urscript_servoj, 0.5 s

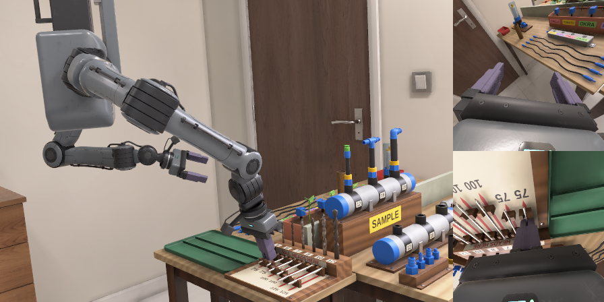R joints 60 67 -96 98 -39 -15 84, 457 -362 816, 27 15 -95, -49 87 0, 2. L joints -37 19 -29 134 35 -21 143, 375 181 957, 94 -1 -35, -19 -85 -50, 94. Torso joints 479. Base. Camera 143 -1583 1294, 18 97 -15, 98 -19 -7
servoj([1.0511, 1.1620, -1.6747, 1.7175, -0.6862, -0.2583, 1.4604]) # right
rq_move(248) # right
servoj([-0.6466, 0.3230, -0.5012, 2.3361, 0.6043, -0.3626, 2.4929]) # left
rq_move(0) # left
set_torso([0.479])
set_base([0.000, 0.000, 0.0000])

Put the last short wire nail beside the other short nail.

servoj([1.0569, 1.1771, -1.6692, 1.7371, -0.6979, -0.2604, 1.4651]) # right
rq_move(221) # right
set_base([0.000, 0.000, 0.0002])
